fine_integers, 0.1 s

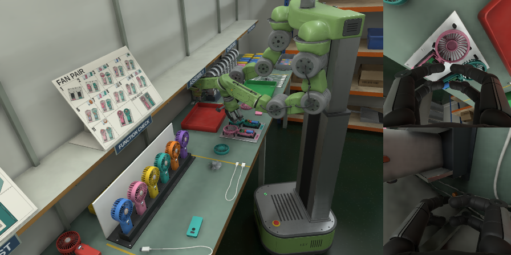R 522 -608 47, -17 -76 -63, 32 57 -76, 0, tips 0 0 146, 18 11 108, -18 11 108, -18 -11 108. L 345 -93 95, -23 -11 -97, 35 -94 2, 8, tips 18 12 130, 18 -12 130, -18 -12 130, -18 12 130. Base. Camera 555 1301 913, 3 -86 -51, -99 3 -10
52217,-60844,4746,-5726,-27706,13388,0,-2,-4,14646,1843,1128,10803,-1842,1138,10842,-1842,-1135,10847,34485,-9330,9532,30030,5368,-3813,790,1821,1220,13044,1842,-1170,13033,-1842,-1243,13039,-1842,1232,13028,0,0,0

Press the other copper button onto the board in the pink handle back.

52232,-60847,4739,-5707,-27717,13391,0,21,62,14567,1842,1194,10858,-1842,1147,10834,-1842,-1142,10838,34516,-9335,9515,30026,5367,-3819,827,1821,1214,13041,1842,-1158,13039,-1842,-1320,13051,-1842,1157,13032,6,-9,3
